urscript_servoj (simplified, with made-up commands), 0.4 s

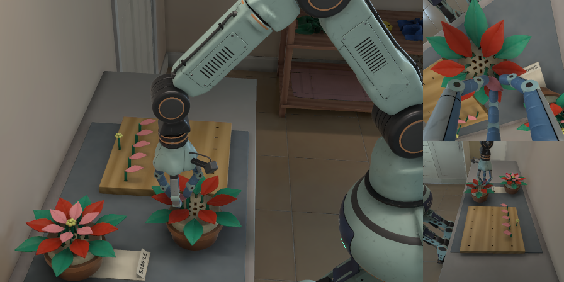R joints -10 23 105 -3 47 -20, 441 81 143, -5 -2 -100, 85 53 -5, 22, tips 0 -18 146, 17 10 147, -17 10 147. Torso joints 254. Base. Camera 318 1021 976, 5 -81 -59, -100 -7 2
servoj([-0.1802, 0.3939, 1.8319, -0.0497, 0.8195, -0.3414])
rq_move(215)
set_thumb([0.000, -0.018, 0.146])
set_index([0.017, 0.010, 0.147])
set_middle([-0.017, 0.010, 0.147])
set_torso([0.254])
set_base([0.000, 0.000, 0.0000])

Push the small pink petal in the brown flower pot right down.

servoj([-0.1691, 0.3743, 1.8813, -0.0246, 0.7464, -0.3695])
rq_move(216)
set_thumb([0.000, -0.020, 0.147])
set_index([0.016, 0.010, 0.146])
set_middle([-0.016, 0.009, 0.146])
